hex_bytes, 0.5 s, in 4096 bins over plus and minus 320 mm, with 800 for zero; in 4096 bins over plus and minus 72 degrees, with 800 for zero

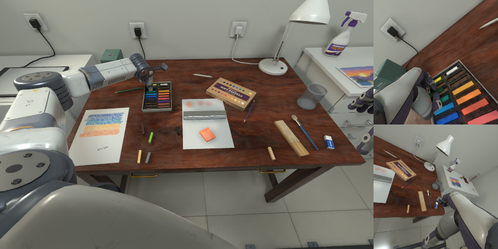R 337 244 196, 0 100 0, 47 0 88, 96, tips 15 -12 123, 21 106 124, 4 106 125, -13 107 122, -28 104 102. L -189 550 692, 0 100 0, 12 0 -99, 0, tips 18 -35 106, 19 -55 108, 7 -43 67, -10 -41 60, -21 -41 54. Base. Camera 1324, 0 78 63, 100 0 0

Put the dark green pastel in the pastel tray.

80080080080080080000080080080080080080080080080080080080080080080080F7F98517817FE858FFF800800800800800800800800800800800800800800800800800800
